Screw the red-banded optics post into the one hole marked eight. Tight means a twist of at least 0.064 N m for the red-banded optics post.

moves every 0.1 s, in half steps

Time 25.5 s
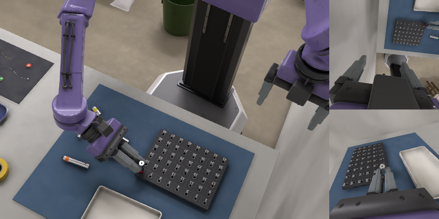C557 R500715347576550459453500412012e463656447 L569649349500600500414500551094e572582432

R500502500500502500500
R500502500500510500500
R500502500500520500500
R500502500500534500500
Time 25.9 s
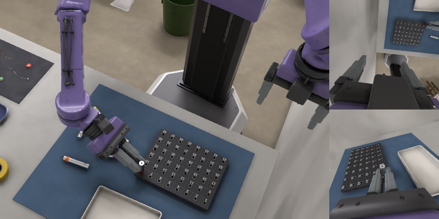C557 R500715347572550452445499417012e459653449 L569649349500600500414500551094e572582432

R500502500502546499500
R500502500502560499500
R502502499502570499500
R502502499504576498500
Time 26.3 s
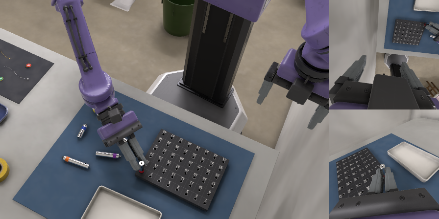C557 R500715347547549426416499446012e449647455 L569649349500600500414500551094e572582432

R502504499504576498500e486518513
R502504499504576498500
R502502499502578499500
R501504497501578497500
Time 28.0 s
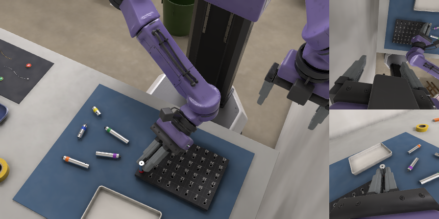C557 R500715347435550443434499575012e488655440 L570649349500600500414500551094e572582432

hold
hold
hold
hold
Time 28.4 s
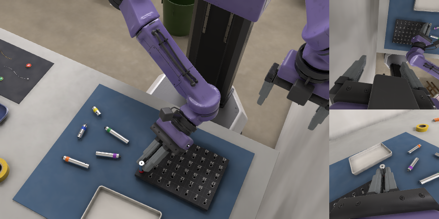C557 R500715347435549442434500575012e488655440 L570649349500600500414500551094e572582432

hold
R498500496502496499500
R498500496504476498500
R499498498508450494500
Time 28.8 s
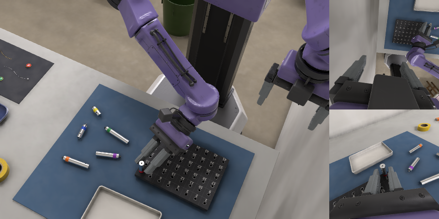C557 R500715347438551440430499572025e486654440 L570649349500600500414500551094e572582432

R496500497524424484500
R496498497538408478500
R496496497546406480500
R500494496547412487500
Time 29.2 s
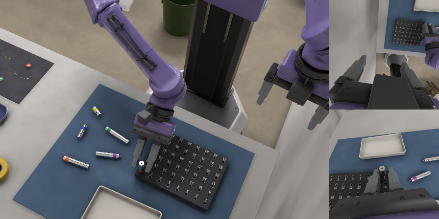C557 R499716347479570431404498527025e462651447 L569649349500600500414500551094e572582432

R503496492546418494500
R505496491542420500500
R506498493538418502500
R505498497529412504500
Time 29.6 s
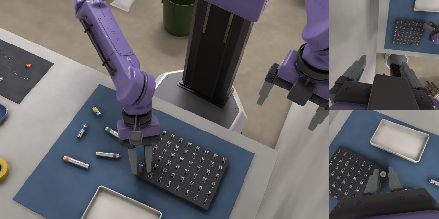C557 R500715346511587452403498474025e461650448 L570649349500600500414500551094e572582432

R507498501517402503500
R505498502506406504500
R505500502501424502500
R503500501500464500484
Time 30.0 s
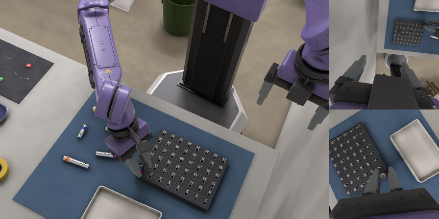C557 R501715346531591472433500426025e471653444 L569649349500600500414500551094e572582432

R500502500500522500500
R496500497501570502500
R494500496500600500500
R493500499500612500500
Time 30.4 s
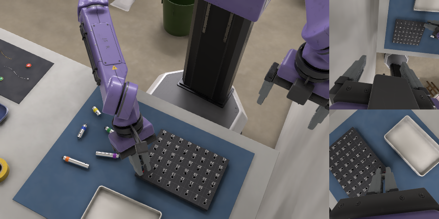C557 R501715346521591464413500451012e467651445 L570649349500600500414500551094e572582432

R493500499500620500495
R494500501500624500500
R494502501500628500500
R495502503499624498500
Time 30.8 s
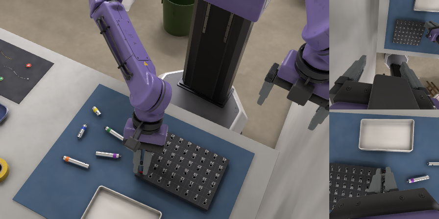C557 R499715345488591460404499527012e473645442 L570649349500600500414500551094e572582432

R497500504499600498500
R499500503499562498511
R500500500500498500500
R504500498500440500500
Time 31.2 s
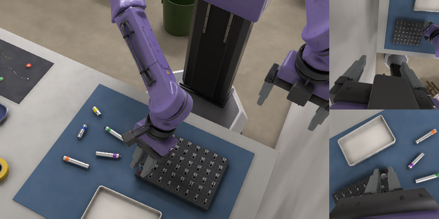C557 R499715346472591468424500565023e484647440 L570650349500600500414500551094e572582432

R504500498499398498500
R506500499499380498500
R506500499499374498500
R507500501499376498500
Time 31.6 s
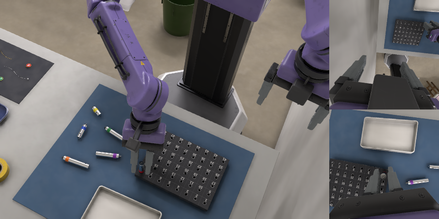C557 R500716346499591458400499500023e469647444 L569649349500600500414500551094e572581432

R507498501499380498500
R505498502499386498500 L500500500
R504498503499402498500
R504500503499424498486
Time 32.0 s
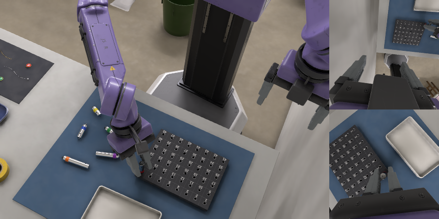C557 R501715346528591469426500433023e469652444 L569649349500600500414500551094e572582432

R503500501499472498500
R499500498500532500500
R496500497500580500495
R496500495500604500500
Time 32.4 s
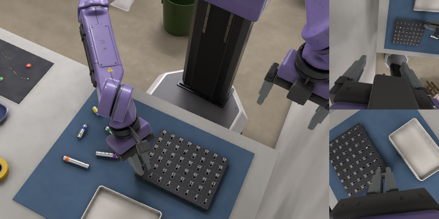C557 R501715346525591467421500439012e468652445 L569649349500600500414500551094e572582432

R495500498500612500500
R495500498502620499500
R493502499502626499500
R494502501500630500500
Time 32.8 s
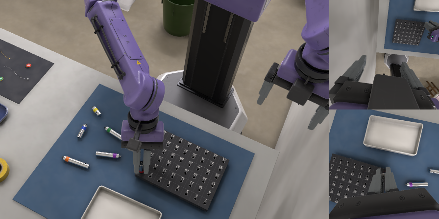C557 R500715346495591458401500511012e470645443 L570649349500600500414500551094e572582432

R494502501500620500500
R496500502500594500500
R498500501499548498511
R501502497499486498500
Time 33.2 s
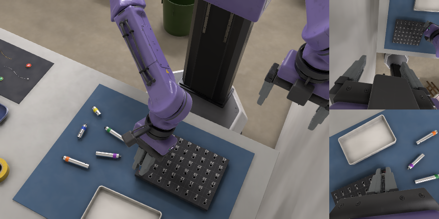C557 R499715346472591469425499566022e485646440 L570650349500600500414500551094e572582432

R502502499499432498500
R504500498500394500500
R504498500500378500500
R507498501499374498500
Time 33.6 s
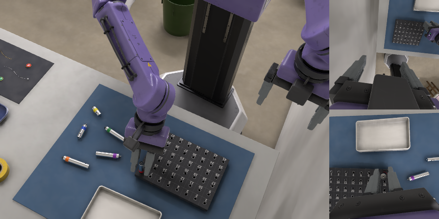C557 R499715346493591459401499516023e472645443 L569649349500600500414500551094e572582432

R507498501499376498500
R507500501499382498500
R505500502499388498500
R504500503499406498500
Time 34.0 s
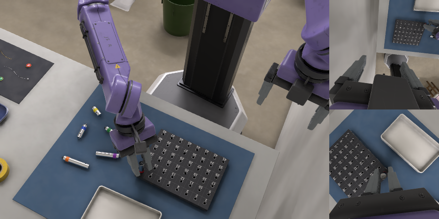C557 R500715346523591466418499443023e467651445 L569649349500600500414500551094e572582432

R505498502499430498486
R503500501499484498500
R499500498500542500500
R496500497500586500495
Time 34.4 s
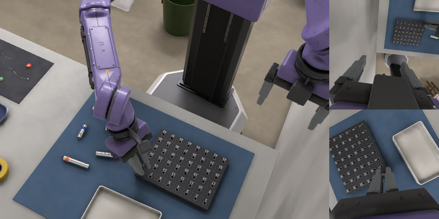C557 R501715346531591472433500426012e470652444 L570649349500600500414500551094e572582432

R495500498500606500500
R495500498500614500500
R495500498502622499500
R494502501499628498500
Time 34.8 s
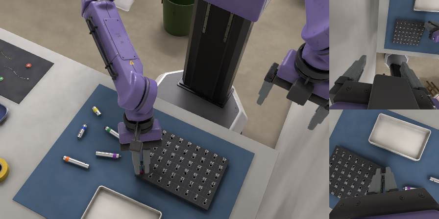C557 R500715346502591458400500494012e468646444 L570649349500600500414500551094e572582432

R494502501500630500500
R495502503500616500500
R496500502500588500500
R498500501499554498500
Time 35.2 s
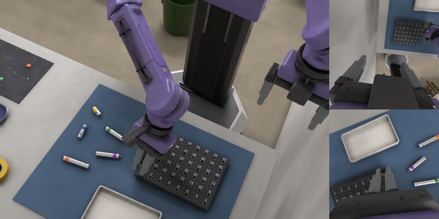C557 R499715346473591468422499563012e484645440 L570649349500600500414500551094e572582432

R500500500499526498500
hold
R500500500
hold
hold
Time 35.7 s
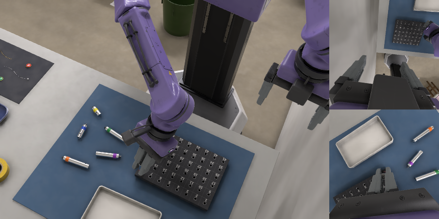C557 R499715346470591471430500571012e488647439 L569649349500600500414500551094e572582432

R502500499500466500511
R503502496500428500500
R504500498500396500500
R504500500499380498500
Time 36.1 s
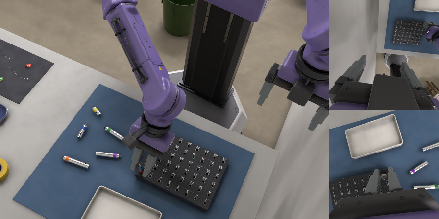C557 R499716345482591462409499541023e477645441 L570649349500600500414500551094e572582432

R504498500499376498500
R506498499499378498500
R506498499499382498500
R505500502499386498500
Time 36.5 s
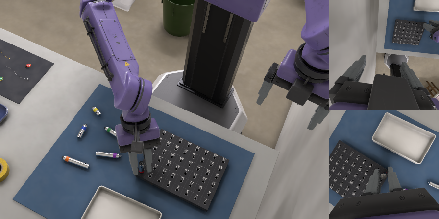C557 R500715345514591461407499464023e467648445 L569649349500600500414500551094e572582432

R504500503499400498500
R504500503499420498500
R503500501499462498486
R502500499500520500500
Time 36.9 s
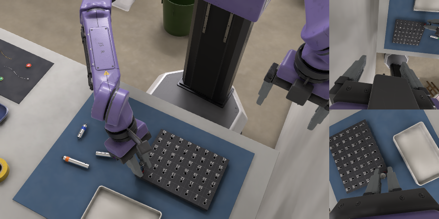C557 R501715346533591474436501423012e472653443 L569649349500600500414500551094e572582432

R496500497498570501500
R496500495500600500495
R495500498500612500500
R495500498500618500500
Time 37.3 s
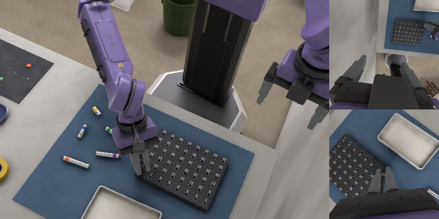C557 R500715346513591460405500468012e466648445 L569649349500600500414500551094e572582432

R493500499500624500500
R494500501500628500500
R494500501500624500500
R496500502499600498500
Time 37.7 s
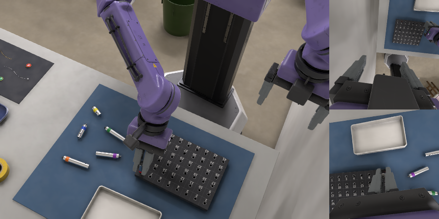C557 R499715346480591463411499546012e479644441 L570649349500600500414500551094e572582432

R498500501499562498511
R500500500499498498500
R502500499499440498500
R504500498499400498500
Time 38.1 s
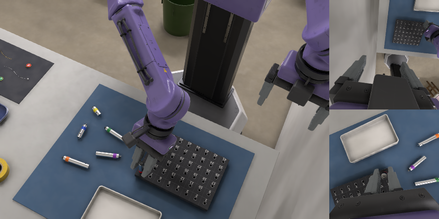C557 R499715346477591465416500554023e481644440 L570650349500600500414500551094e572582432

R504500500499382498500
R506500499500376500500
R507498501500378500500
R507498501499382498500
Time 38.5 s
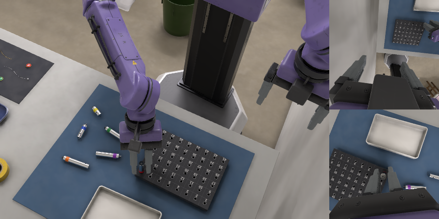C557 R500715346503591459400499491023e467646445 L569649349500600500414500551094e572581432

R505500502499388498500
R504500503499400498500
R505500502499422498500
R503500501499468498485
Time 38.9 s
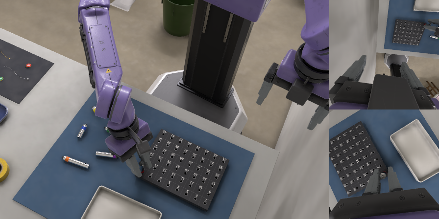C557 R501715346531591472433500426023e471652443 L569649349500600500414500551094e572581432

R500500500500526500500
R496498497500574500500
R494500496500600500500
R495500498500612500495
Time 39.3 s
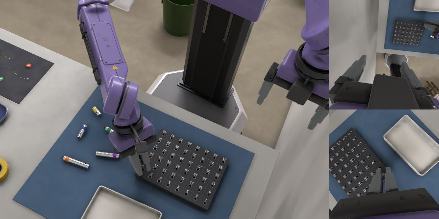C557 R501715346520591463412500452012e467649445 L569649349500600500414500551094e572582432

R493500499500620500500
R494500501500626500500
R494500501499630498500
R495500503499622498500
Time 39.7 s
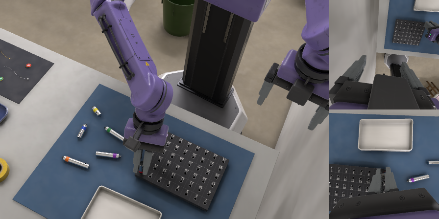C557 R499715345487591460404499529012e475643442 L570649349500600500414500551094e572582432

R496500502499596498500
R499500503499556498511
R500500500499492498500
R502500499499436498500
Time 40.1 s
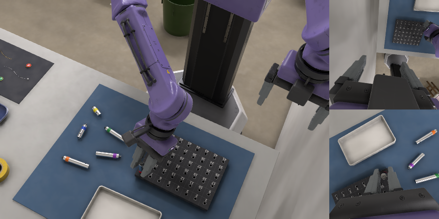C557 R499715346473591468423500564023e485645440 L570649349500600500414500551094e572582432

R504500498500396500500
R506500499499380498500
R507500501499376498500
R507498501499380498500
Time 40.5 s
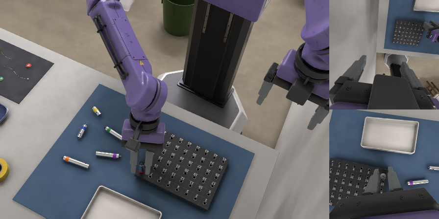C557 R500715346500591458400499498023e469645444 L569649349500600500414500551094e572581432

R507498501499384498500
R505500502501388497500
R504500503501402497500
R505500502499424498485
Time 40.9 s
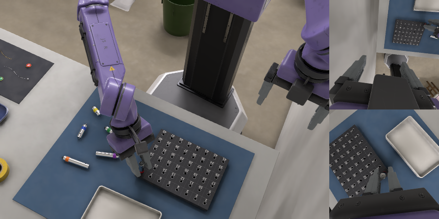C557 R500715346528591469426500433023e469651444 L569649349500600500414500551094e572581432

R504500500497474499500
R500500500500532500500
R496500497500578500500
R494500496500602500500
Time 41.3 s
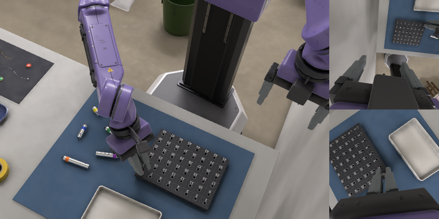C557 R501715346525591467421500439012e468650444 L569649349500600500414500551094e572581432

R495500498500612500495
R495500498500620500500
R494502501502626499500
R494502501499630498500
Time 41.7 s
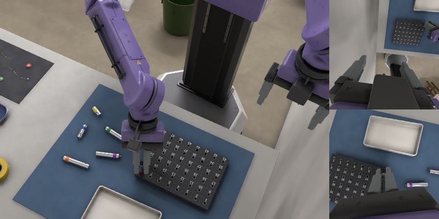C557 R500715345495591458401499511012e471644443 L570649349500600500414500551094e572582432

R495502503499620498500
R496500502499594498500
R498500501499550498511
R500500500500486500500
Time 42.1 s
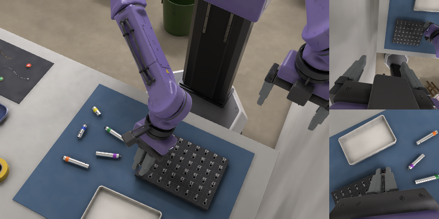C557 R499715346472591469425500566012e486645439 L570650349500600500414500551094e572582432

R504500498500432500500
R504500498499394498500
R506500499501380497500
R506500499501376497500
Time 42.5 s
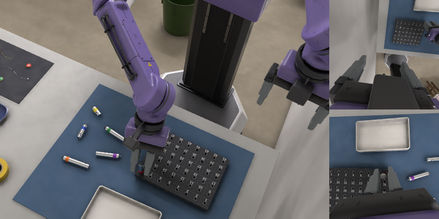C557 R499715346492591459401499516023e472644443 L569649349500600500414500551094e572581432

R507500501499380498500
R507498501498384496500
R505498502499388498500
R504500503499404498500
